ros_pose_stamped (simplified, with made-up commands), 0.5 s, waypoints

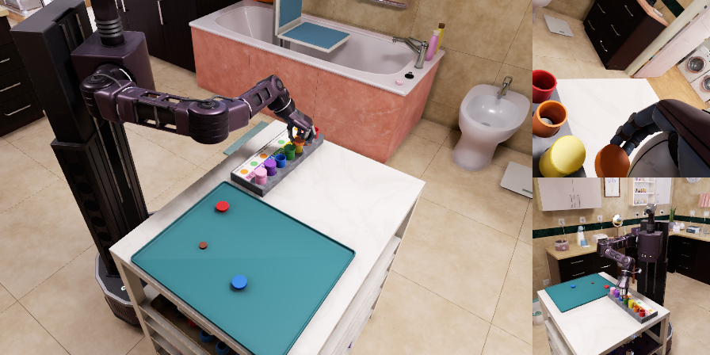R 583 -19 104, 0 0 -100, 100 0 0, 30, tips 13 16 104, 20 59 105, 5 59 105, -8 35 47, -18 35 43. Base. Camera 559 -996 823, -6 74 -67, 100 9 1
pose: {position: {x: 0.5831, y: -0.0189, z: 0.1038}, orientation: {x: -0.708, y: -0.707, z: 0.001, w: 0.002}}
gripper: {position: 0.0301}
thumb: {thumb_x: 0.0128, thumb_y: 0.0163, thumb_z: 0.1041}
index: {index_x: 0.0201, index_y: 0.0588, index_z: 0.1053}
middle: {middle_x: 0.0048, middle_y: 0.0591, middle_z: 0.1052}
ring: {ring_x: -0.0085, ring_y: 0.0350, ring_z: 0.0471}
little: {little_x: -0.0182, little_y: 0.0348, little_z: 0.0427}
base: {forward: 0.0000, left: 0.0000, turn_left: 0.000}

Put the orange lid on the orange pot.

pose: {position: {x: 0.6059, y: 0.0596, z: 0.0878}, orientation: {x: -0.692, y: -0.722, z: -0.002, w: -0.002}}
gripper: {position: 0.0154}
thumb: {thumb_x: 0.0137, thumb_y: 0.0302, thumb_z: 0.1014}
index: {index_x: 0.0190, index_y: 0.0512, index_z: 0.1035}
middle: {middle_x: 0.0048, middle_y: 0.0527, middle_z: 0.1031}
ring: {ring_x: -0.0088, ring_y: 0.0344, ring_z: 0.0478}
little: {little_x: -0.0178, little_y: 0.0348, little_z: 0.0427}
base: {forward: -0.0003, left: 0.0003, turn_left: 0.000}
